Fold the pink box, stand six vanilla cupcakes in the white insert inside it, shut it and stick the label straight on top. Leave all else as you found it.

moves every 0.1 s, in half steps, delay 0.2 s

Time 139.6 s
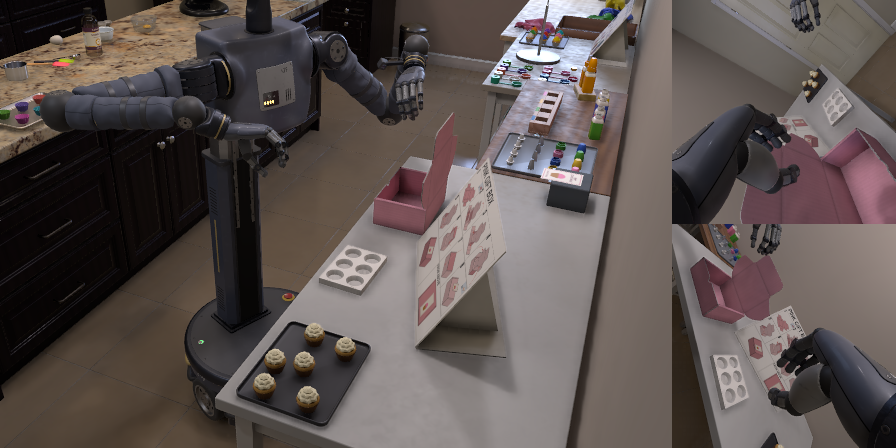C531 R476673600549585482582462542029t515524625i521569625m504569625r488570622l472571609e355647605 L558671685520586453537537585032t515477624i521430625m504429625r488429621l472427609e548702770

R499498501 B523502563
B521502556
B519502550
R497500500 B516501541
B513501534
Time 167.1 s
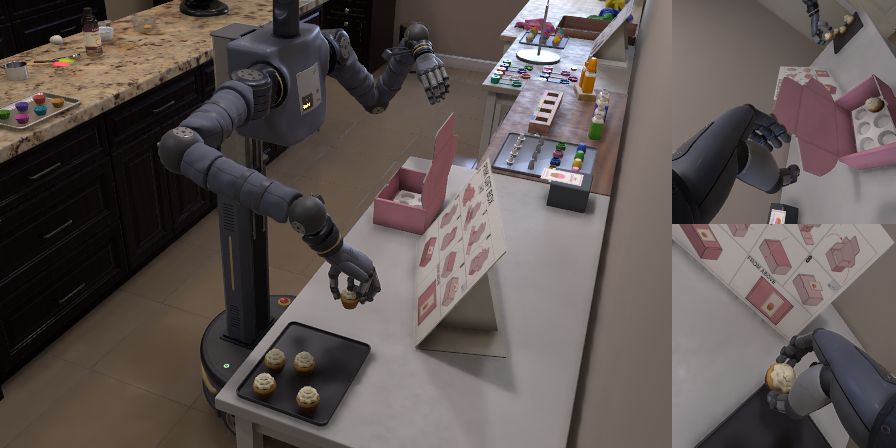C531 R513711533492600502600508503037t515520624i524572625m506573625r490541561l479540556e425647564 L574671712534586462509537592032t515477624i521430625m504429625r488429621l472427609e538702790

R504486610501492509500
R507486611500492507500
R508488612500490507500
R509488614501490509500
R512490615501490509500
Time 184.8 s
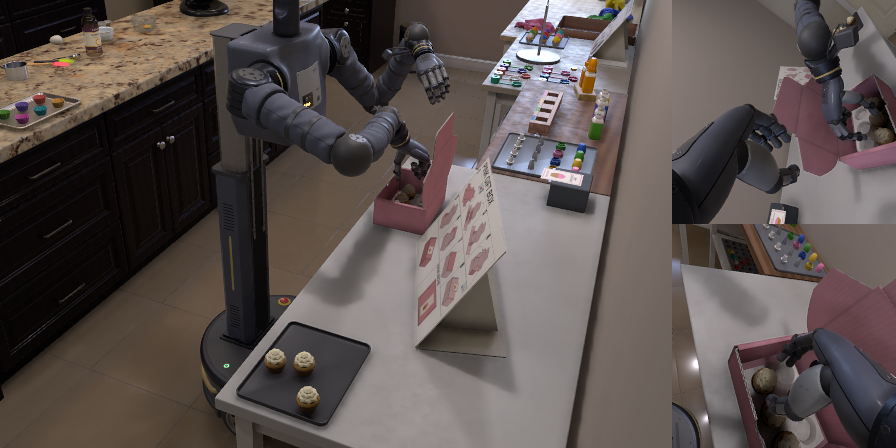C531 R557715681493599509593503536047t515516624i524578625m507578625r491540566l479539559e512659590 L574671712534586462509538592032t515477624i521430625m504429625r488429621l472427609e537702790

R477494428493514500500
R476494426493514500500e452484457
R474494422493514500500e447480455
R472494421494514501500e438482453
R472494416494514501500e432482455
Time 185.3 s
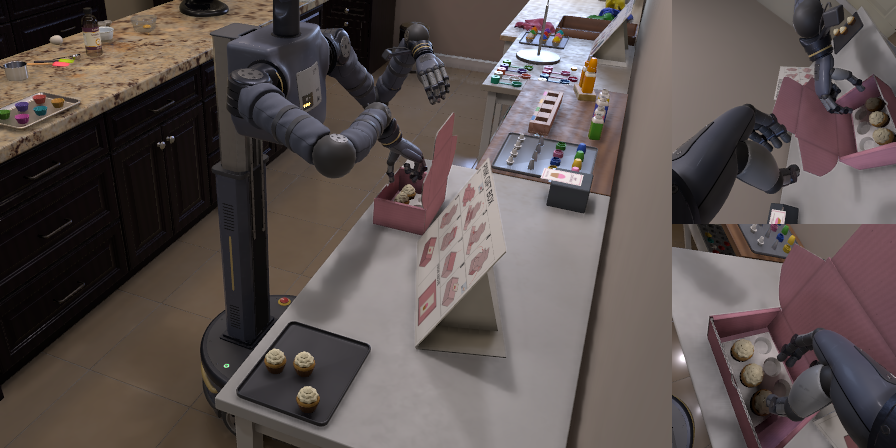C531 R551711663495600504597504524047t515516624i524578625m507578625r491540566l479539559e501655579 L574671712534586462509538592032t515477624i521430625m504429625r488429621l472427609e538702790

R473494413493514500500
R471496410493516500500
R471496407493516500500
R470496406493514500500
R469496404493514500500e407482475
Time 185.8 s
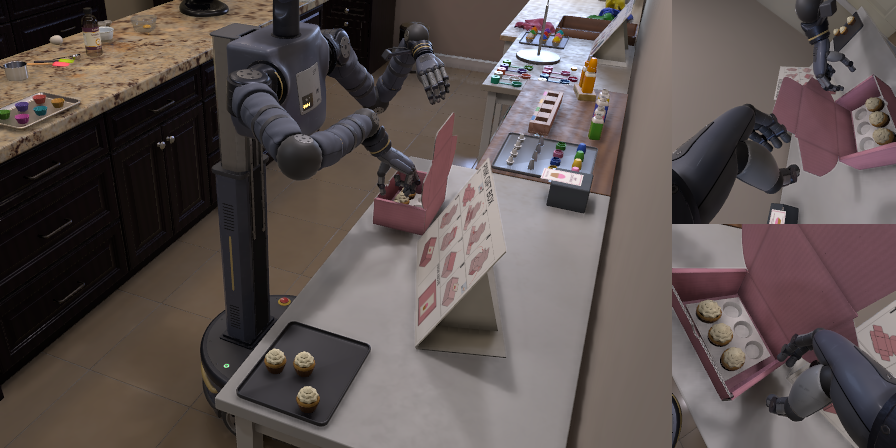C531 R543709640495600499599505511047t515516624i524578625m507578625r491540566l479539559e482651567 L574671712534586462509538592032t515477624i521430625m504429625r488429621l472427609e538702790

R469496404494514501500
R470496401494514501500
R471496398493516500500
R471496398494516499500
R468496398494514499500
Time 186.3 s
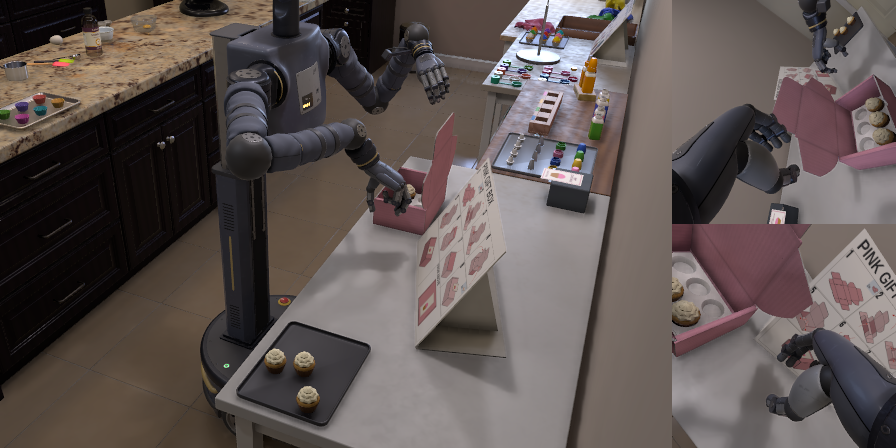C531 R534708612494600494600505496047t515516624i524578625m507578625r491540566l479539559e451648560 L574671712534586462509538592032t515477624i521430625m504429625r488429621l472427609e538702790

R468498398493514500500
R469498397493516500500
R469498397493516500500
R468498398493514500500
R468498398493514500500
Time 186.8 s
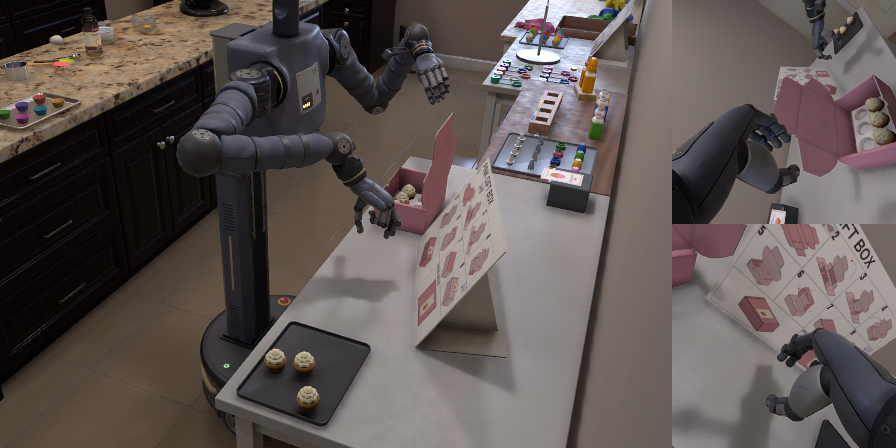C531 R526707584494599489598504481047t515516624i524578625m507578625r491540566l479539559e429647563 L574671712534586462509538592032t515477624i521430625m504429625r488429621l472427609e538702790

R468496398493514500500
R469498399494516501500
R470498401493516500500t500498500i499502500m500502500
R471498403493514500500
R471500403493514500500
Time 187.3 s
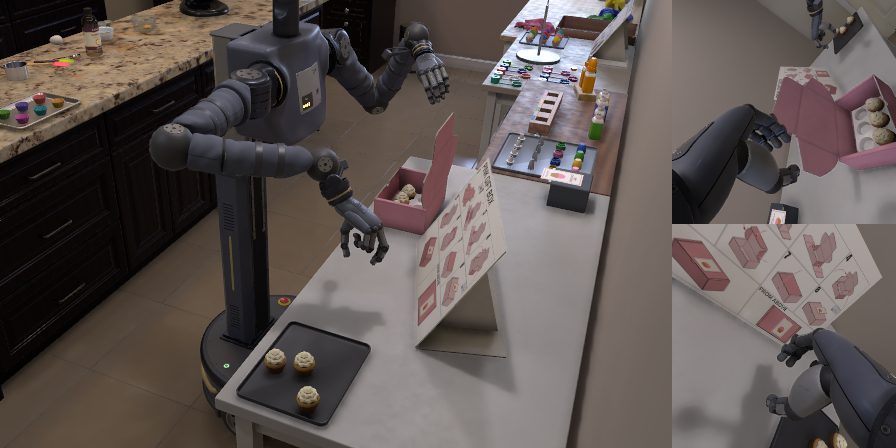C531 R518707559492598485595503469047t515516624i524578625m507578625r491540566l479539559e419646566 L574671712534586462509538592032t515477624i521430625m504429625r488429621l472427609e538702790

R470504401493516500500
R469506399493516500500
R468508398493516500500
R468510398493516500500t500498500i500502500m500502500
R468512398492516498500
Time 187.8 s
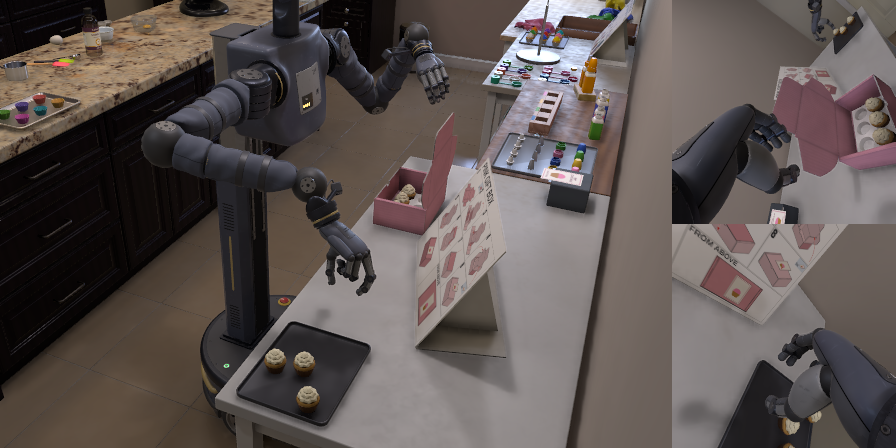C531 R509708529490597480589500455051t515514624i523579625m507580625r491540566l479539559e416646568 L574671712534586462509537592032t515477624i521430625m504429625r488429621l472427609e538702790

R468512398492516498500
R468514398493516500500
R471516398493516500500t500499500i500501500
R470518401493516500500
R470522406493516500500e539504488 Le500502500
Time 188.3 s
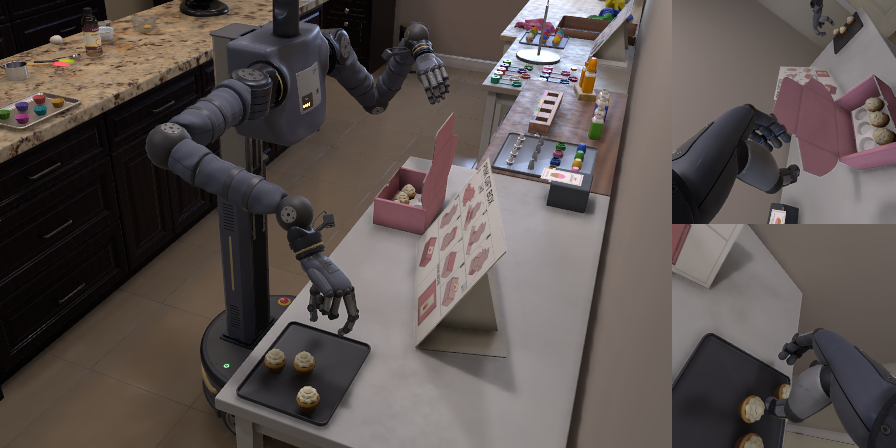C531 R501711504487596476582497443054t515512624i523581625m507582625r491540566l479539559e419646567 L574671712534586462509538592032t515477624i521430625m504429625r488429621l472427609e538702790

R472536412493512500500e549504484
R477542420494506499500
R485534453
hold
R500500500
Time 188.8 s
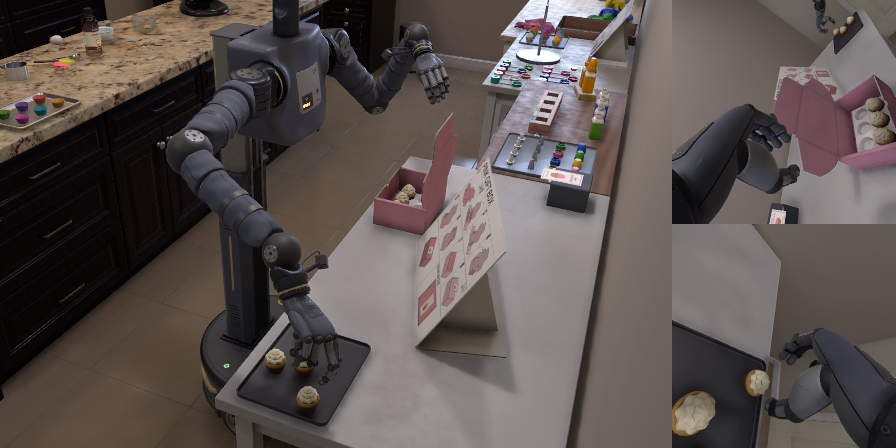C531 R494719480485595473575493434055t515512624i523582625m507582625r491540566l479539559e430648563 L574671712534586462509538592032t515477624i521430625m504429625r488429621l472427609e538702790

hold
R499502503
R502522508
R503542512
R504550510
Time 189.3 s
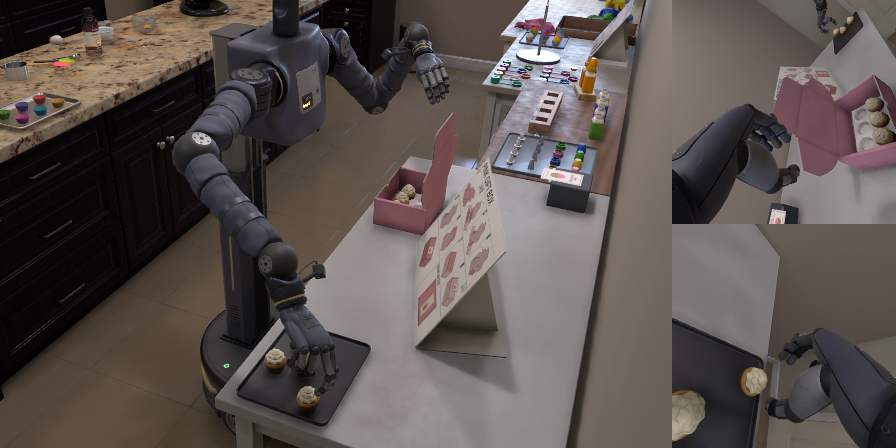C531 R493721478485595472575493434055t515512624i523582625m507582625r491540566l479539559e432649562 L574671712534586462509538592032t515477624i521430625m504429625r488429621l472427609e538702790

R502546503498502501500t500505500i500496500m500496500
R501534502t500513500i500488500m500488500
R500522500500500500500i500488500
Rt500503500i500499500m500499500r499500499
R498504501t501501500i500501500m500503500r499500498l500500498
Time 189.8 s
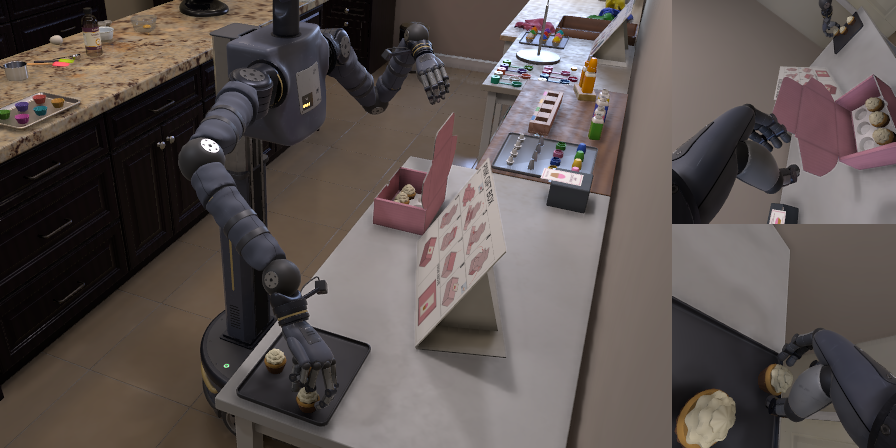C531 R494731479484595472575493434046t515516624i523577625m507577625r491540566l479539559e435652562 L574671712534586462509537592032t515477624i521430625m504429625r488429621l472427609e538702790

Rt501502500r500500497
Rt501503500i500497500m500498500l501500498
Rr500501498l501500498
Ri500497500
Rt500503500
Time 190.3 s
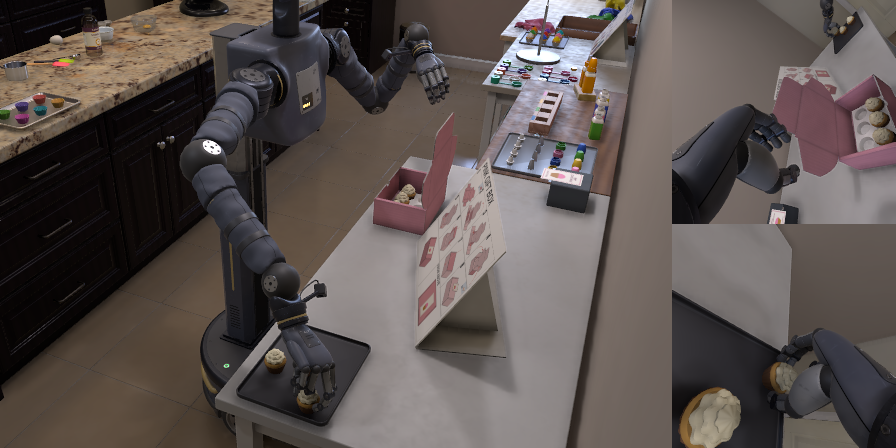C531 R493733479484595472575493434039t515520625i524575625m507575625r490540563l479539557e436652562 L574671712534586462509537592032t515477624i521430625m504429625r488429621l472427609e538702790

hold
R502494499t500504500i500498500m500498500
R503468501t500504499i500497500
R502438503
R505416516
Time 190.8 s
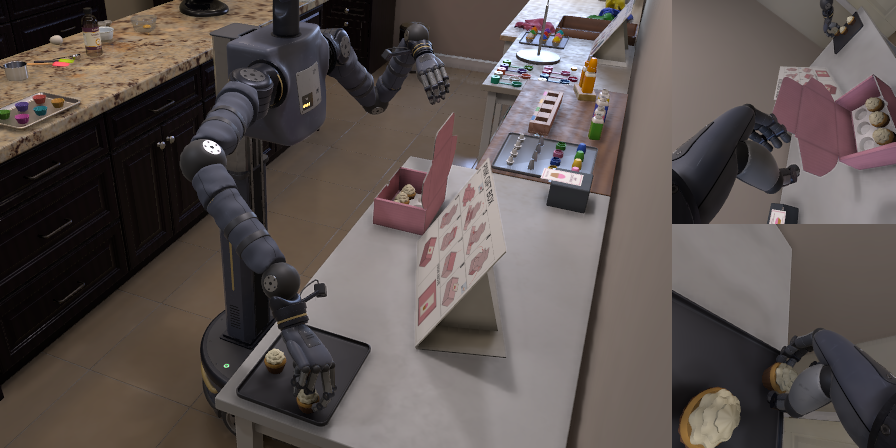C531 R493732479484595472575493434038t515520625i524574625m507574625r490541562l479539556e436652562 L574671712534586462509537592032t515477624i521430625m504429625r488429621l472427609e538702790

R510412531500498500500
R516430549503492501500
R522456562504486502500
R526470573503482505500
R526474578503480505500
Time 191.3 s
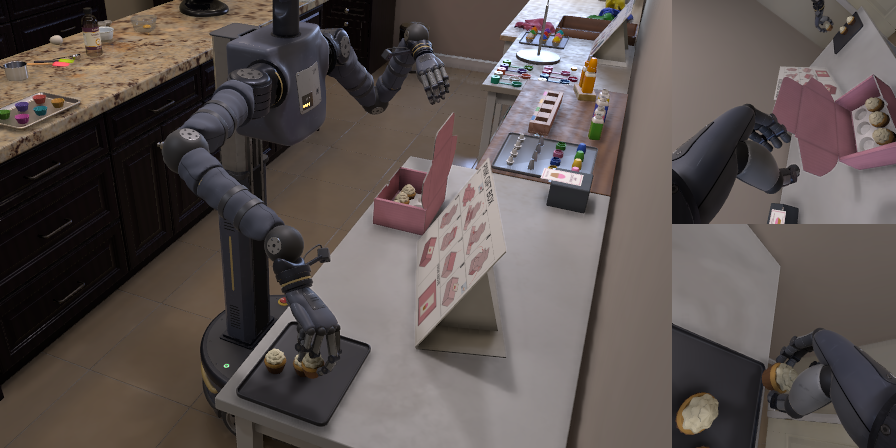C531 R496713485485595472576493436037t515521624i524573626m507573626r490541562l479539556e426647564 L574671712534586462509537592032t515477624i521430625m504429625r488429621l472427609e538702790

R527474582505480504500
R529474585505482504500
R531476589505482504500
R530478592505482504500
R531478593505480504500
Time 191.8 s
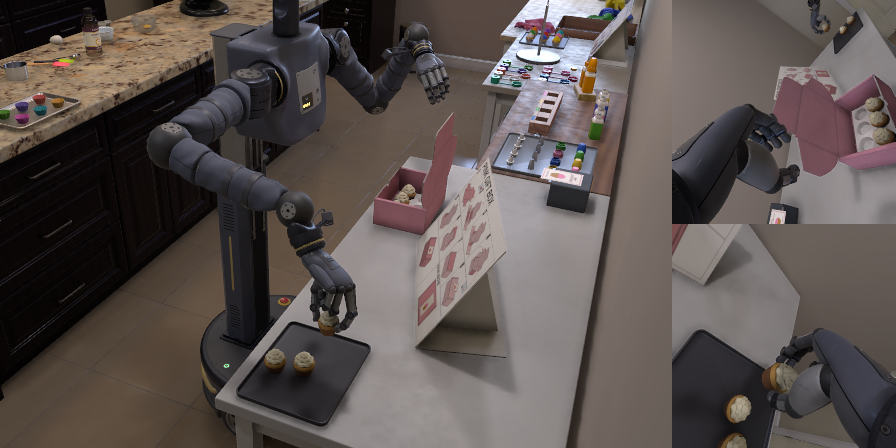C531 R504705509486595472587499451037t515521624i524573626m507573626r490541562l479539556e417646567 L574671712534586462509537592032t515477624i521430625m504429625r488429621l472427609e538702790

R532478595504480502500
R532480598504482502500
R533480599503482505500
R534482601503480505500
R535482603505480504500
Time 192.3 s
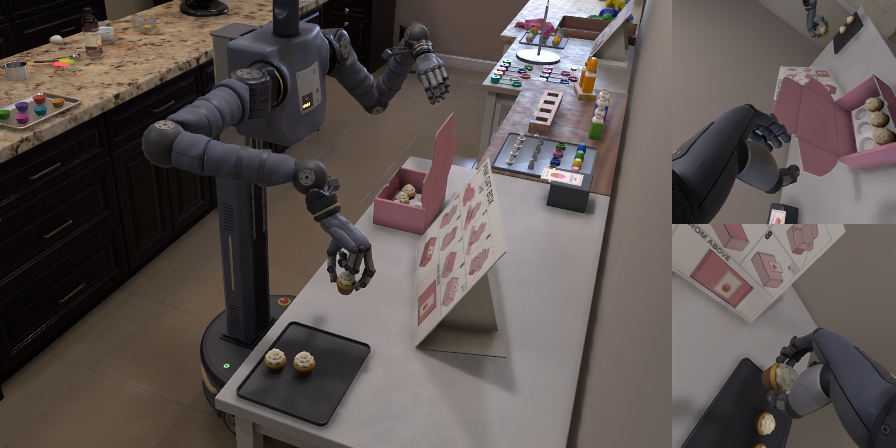C531 R512699534488595473594502467037t515521624i524573626m507573626r490541562l479539556e417645567 L574671712534586462509537592032t515477624i521430625m504429625r488429621l472427609e538702790

R535484603505482504500
R535484603505482504500
R535486603505480504500e544494484 Le501500502
R535486603505480504500
R534486601502482503500
